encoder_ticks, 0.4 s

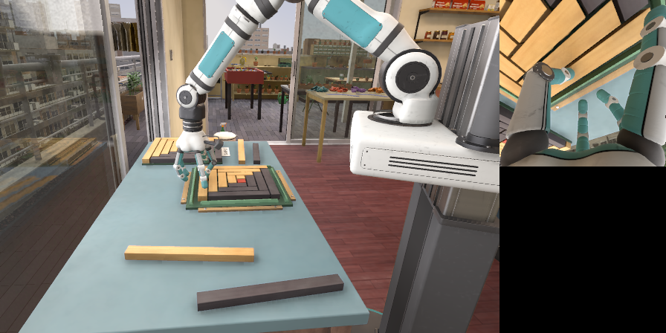R joints 0 47 95 0 38 -24, 628 5 44, 0 0 -100, 91 41 0, 51, tips 0 -34 147, 109 -35 133, 19 27 146, -19 27 146, -107 -35 134. Torso joints 733. Base. Camera 193 819 424, 27 -89 -36, -95 -30 3
2042,2586,3125,2045,2479,1780,51,0,-34,147,109,-35,133,19,27,146,-19,27,146,-107,-35,134,733,0,0,2048

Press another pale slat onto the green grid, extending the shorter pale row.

2039,2628,3096,2046,2466,1784,52,0,-34,147,112,-36,130,20,27,146,-20,27,146,-112,-36,130,733,0,0,2048
